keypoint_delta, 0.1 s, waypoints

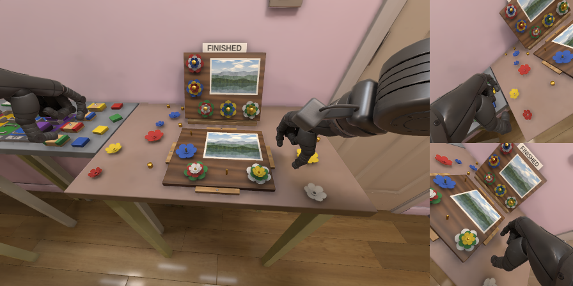R 164 258 243, -1 100 2, -21 -2 98, 33, tips 15 13 124, 15 80 126, 7 43 74, -10 40 66, -22 39 59. L -312 198 260, 0 100 0, -16 0 -99, 33, tips 16 -13 110, 16 -80 111, 6 -44 74, -10 -40 66, -21 -39 59. Base. Head 3 26. Camera 1170, -1 68 73, 100 1 0

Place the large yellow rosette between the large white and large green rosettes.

R572513534498499501504500493t500500500i500500500m500500499r500500499l500500500 L500500500500501505498500496t500500500i500500500m500500500r500500500l500500500 B500501500 E501500
